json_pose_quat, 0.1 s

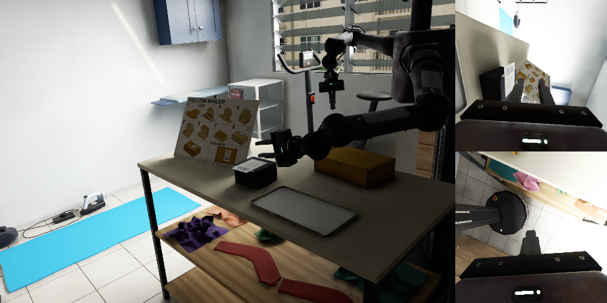R 380 -70 973, -8 21 -97, 100 -3 -9, 0. L 581 555 973, 87 -44 -21, 19 -9 98, 30. Base. Camera 316 1596 1337, 33 -89 -32, -94 -32 -9
{"right": {"position": [0.380, -0.070, 0.973], "rotation": [0.104, -0.717, -0.688, -0.045], "gripper": 0.000}, "left": {"position": [0.581, 0.555, 0.973], "rotation": [0.535, 0.663, 0.407, 0.328], "gripper": 0.030}, "base": [0.000, 0.000, 0.000]}

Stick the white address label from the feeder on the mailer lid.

{"left": {"position": [0.581, 0.556, 0.973]}, "base": [-0.001, 0.001, -0.026]}
